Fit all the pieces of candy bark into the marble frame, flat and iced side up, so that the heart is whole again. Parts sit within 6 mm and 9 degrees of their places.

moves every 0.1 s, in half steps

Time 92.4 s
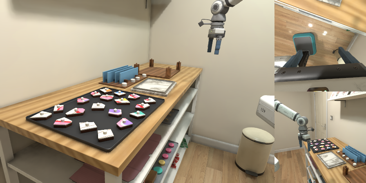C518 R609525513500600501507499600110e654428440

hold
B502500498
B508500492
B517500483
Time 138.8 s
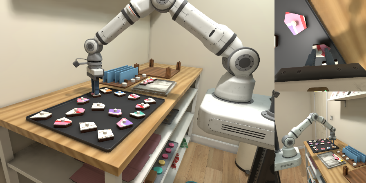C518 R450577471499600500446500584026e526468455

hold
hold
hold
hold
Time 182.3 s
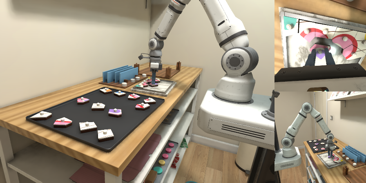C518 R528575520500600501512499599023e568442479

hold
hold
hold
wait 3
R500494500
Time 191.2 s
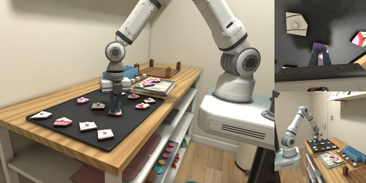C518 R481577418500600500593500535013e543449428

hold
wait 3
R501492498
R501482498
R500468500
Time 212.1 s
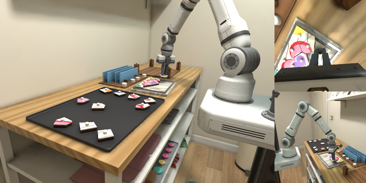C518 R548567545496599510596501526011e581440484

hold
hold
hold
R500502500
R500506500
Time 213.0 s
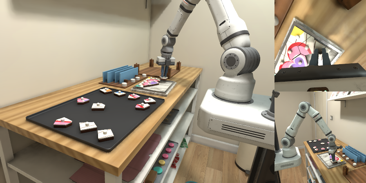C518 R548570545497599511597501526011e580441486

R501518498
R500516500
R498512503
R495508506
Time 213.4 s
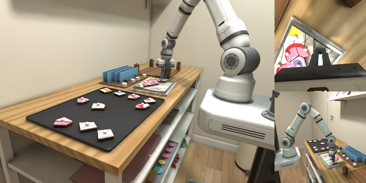C518 R548573545497599510597501526011e579443488

R497506505
R498506503
hold
hold
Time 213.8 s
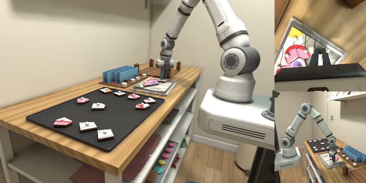C518 R547574546497599510597500526011e578444489

R500498500500500500515
R500496500
hold
hold
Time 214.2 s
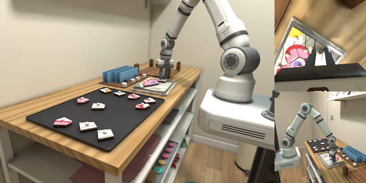C518 R547574546497599510597500526026e578443489

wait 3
R500492500
R500484500
R498474499
R497470493500498500500
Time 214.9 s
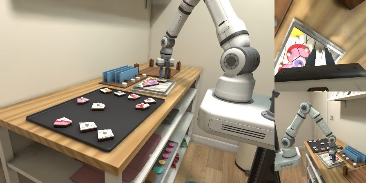C518 R547571546497599511597500526026e579442487

R492470480500490500500
R488474462500480500500
R477484436498466499500
R470492415497456498500
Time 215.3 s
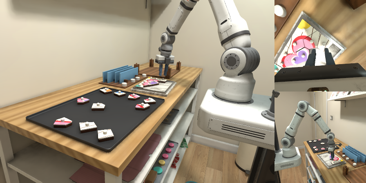C518 R544566539496599510592500539026e580438481

R463498397497448498500
R460500388497442498500
R460500385496440499500
R460500385496440499500
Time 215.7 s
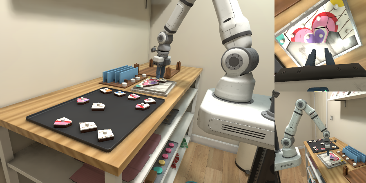C518 R537566517494600506571500571026e578434470

R460500385497440498500
R459500382498438499500
R458500384498438499500
R460500385497440498500
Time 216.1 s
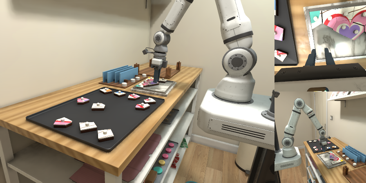C518 R528566493494600503535499594026e577432460

R460500385498440496500
R460498385498440496500
R460498385500440497500
R460500385500440497500
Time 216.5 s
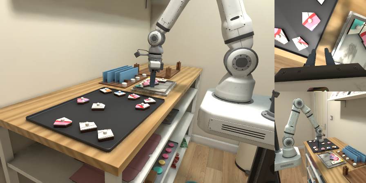C518 R521566470496600501494499600026e574431451

R460502385500440497500
R458504386498440496500
R461506393498444499500
R466510407498450499500
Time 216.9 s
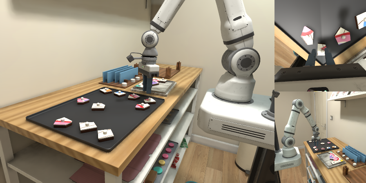C518 R513567448499600500454499589026e568433442

R474510430498462499500
R481510452498476499500
R489508475500488500500
R495506489500494500500
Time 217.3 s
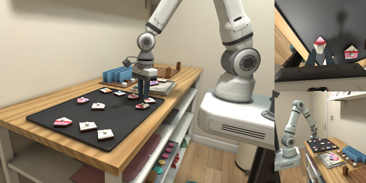C518 R509568437499600500438500579026e564434437

hold
R500502500
hold
hold
hold
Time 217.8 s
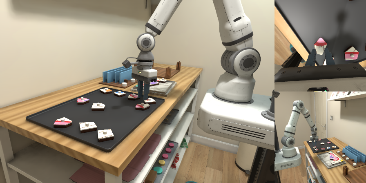C518 R509569436499600500437500578026e564435437

R500506500
R500512500
R500522500
R500528500
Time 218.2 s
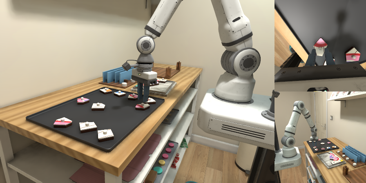C518 R509572436500600500437500578026e562436437

R500528500
R500524500
R500518500
R500512500
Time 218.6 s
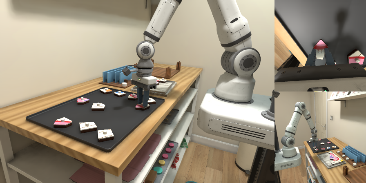C518 R509577436499600500437500578026e557438437

hold
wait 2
R500500500500500500474
hold
hold
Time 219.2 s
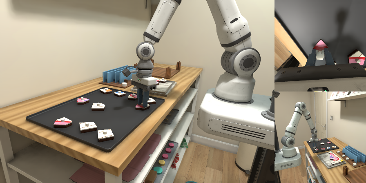C518 R509577436500600500437500578019e557438437

hold
hold
hold
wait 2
R500490500
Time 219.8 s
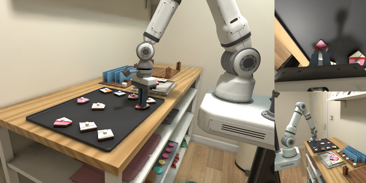C518 R509577436500600500437500578011e557438437

R500480500
R500468500
R500462503500502500500
R501458508500510500500
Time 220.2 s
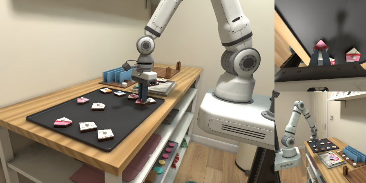C518 R509571437499600500438500578011e561436437

R503462520500520500500
R506472536500538500500
R508484555500554500500
R511494570500570500500
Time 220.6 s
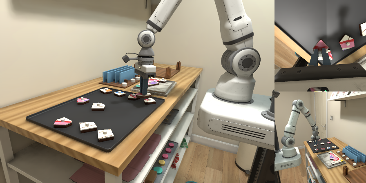C518 R510566445499600500463500593011e567433440

R512498580500578500500
R514500584501584498500
R513500585501584498500
R512500583501584498500
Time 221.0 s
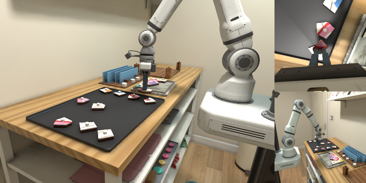C518 R512566462500600500521500598011e568433447

R512498583502586501500
R514498584502586501500
R514500584500584500500
R511500584501584498500
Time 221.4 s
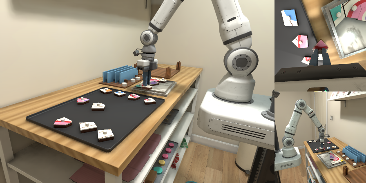C518 R515566477499600500567501574011e568434455

R511500584501584498500
R512500583503584500500
R513502581502584501500
R511502574502576501500
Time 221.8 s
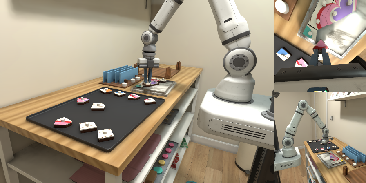C518 R517566496499600501598501517011e568436462

R509504566500566500500
R508504547501548498500
R505506531501530498500
R502504514502514501500
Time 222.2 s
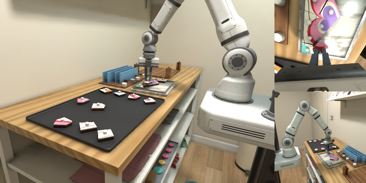C518 R518567504500600501599500487011e567438467

R502504504500506500500
hold
R498500499500500500500
hold
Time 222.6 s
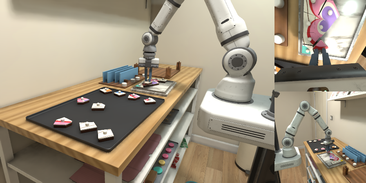C518 R518568505500600501599500486011e567438468

hold
hold
R500502500
R500506500
R500512500
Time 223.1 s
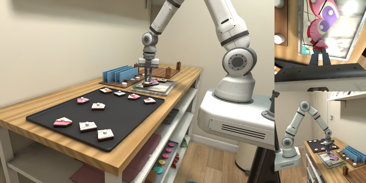C518 R518568505500600501599500486011e567438468

R500514500
R500518500
R500518500
R500518500
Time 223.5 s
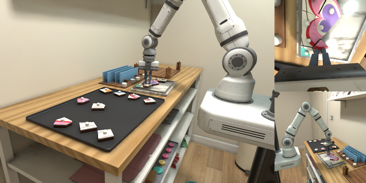C518 R518572505500600501599500486011e565440470

R500516500
R500512500
R497508500
R497506500
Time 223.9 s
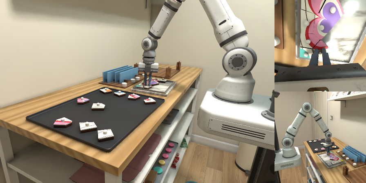C518 R518574505500600501599500486011e563441471

hold
R500502500
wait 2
R500498500500498500515
hold
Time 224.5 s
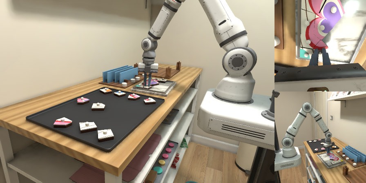C518 R518575505500600501599500486011e563441471

hold
hold
hold
hold
R501498498
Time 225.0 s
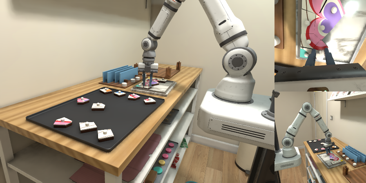C518 R518575505500600501599500487026e563441471

hold
hold
hold
R500494500
R500486500
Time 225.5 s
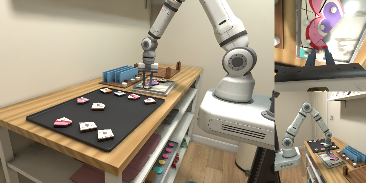C518 R518574505500600501599500487026e563441471

R498474499
R495468497
R489468485500494500500
R481474472500486500500
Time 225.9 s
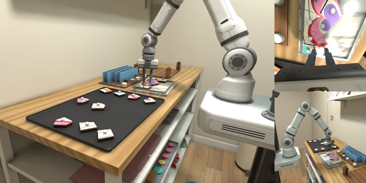C518 R517569503500600501599501488026e566439468

R465484453500478500500
R452494436500470500500
R441500421500464500500
R437500416500460500500
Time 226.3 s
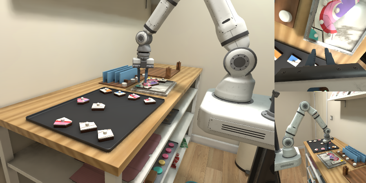C518 R508567491500600501600500507026e563438462

R435500412500460500500
R435500412498460499500
R435500412497458500500
R434500413499458502500
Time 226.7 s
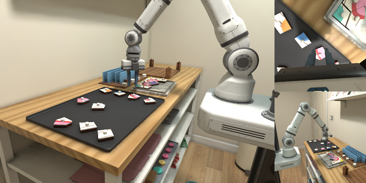C518 R495567473500600501594500535026e556440454

R434498413499460502500
R435498412500460500500
R435500412500460500500
R435500412500460500500
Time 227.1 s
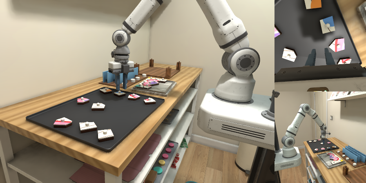C518 R482566456500600501580499560026e549444446

R435500412497460500500
R435500412497458500500
R434500413499458502500
R434500413500460500500
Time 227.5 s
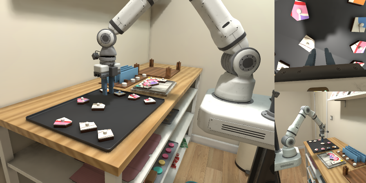C518 R471566440500600501562500578026e542449438

R435500412500460500500
R435500412499460502500
R435500412499460502500
R434500413497460500500
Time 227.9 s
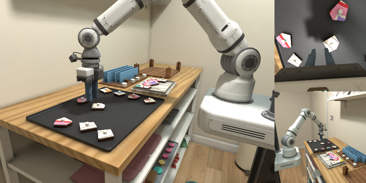C518 R456566420499600501534499594026e534457429

R434502413498460499500
R436502415500460500500
R444504420499464502500
R453506432499468502500
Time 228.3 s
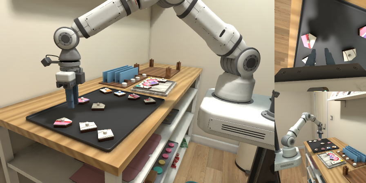C518 R443567402500600500508500600026e526469420

R465508453499476502500
R475508470500486500500
R489508485500494500500
hold
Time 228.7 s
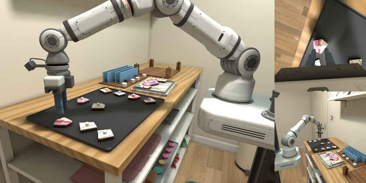C518 R438569395500600500496500600026e522476416

R500502500
R500500500499500502500
hold
hold
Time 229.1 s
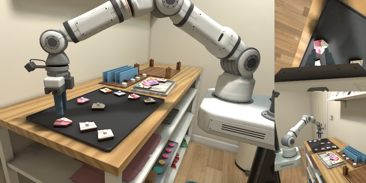C518 R438569395499600500495500600026e522476416

R500498500
hold
R500500500
R500506500
R500514500
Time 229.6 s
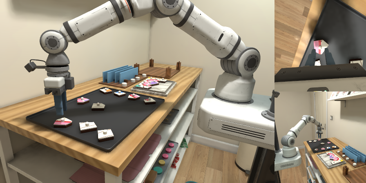C518 R438570395499600500495500600026e522476416

R500522500
R500526500
R500528500
R500526500
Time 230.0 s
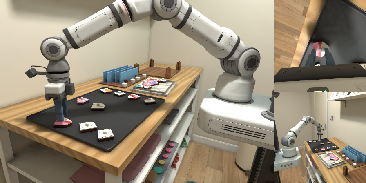C518 R438575395499600500495500600026e521479416

R500518500
R500510500
hold
hold
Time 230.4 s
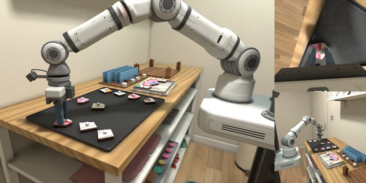C518 R438577395499600500495500600026e521480416

hold
R500500500500500500474
hold
hold
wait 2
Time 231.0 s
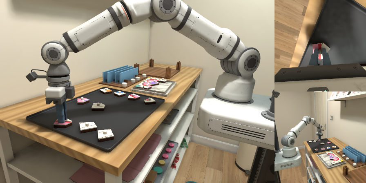C518 R438577395499600500495500600011e520480416

hold
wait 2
R500490500
R500480500
R500468500
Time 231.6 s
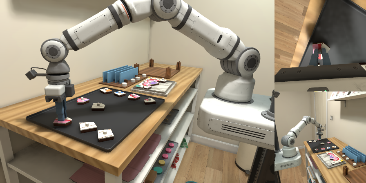C518 R438575395499600500495500600011e521479416

R502460504
R509458511500502500500
R518460523500506500500
R534470542500512500500
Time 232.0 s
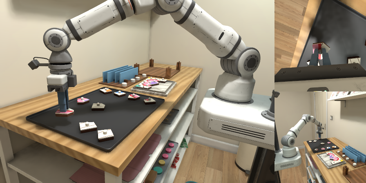C518 R439568397499600500497500600011e524474418

R549482562501516498500
R563492580501520498500
R571496590500522500500
R574498595500524500500
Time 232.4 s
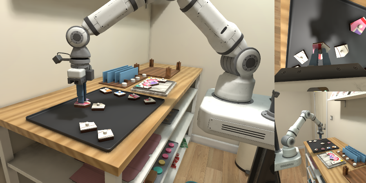C518 R453566414499600500512500599011e531461425

R576498596501524498500
R574500595501524498500
R574500595501524498500
R576498596500524500500
